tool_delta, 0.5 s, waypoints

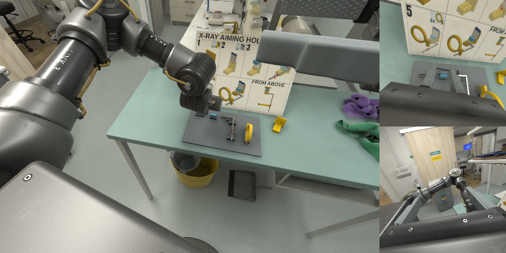R 90 58 177, -89 7 46, 46 0 89, 110. L 83 455 504, 31 68 66, 93 -6 -37, 31. Camera 549, 0 76 64, 100 0 0

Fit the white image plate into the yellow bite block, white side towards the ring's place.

R500501499 L520689530491494512469
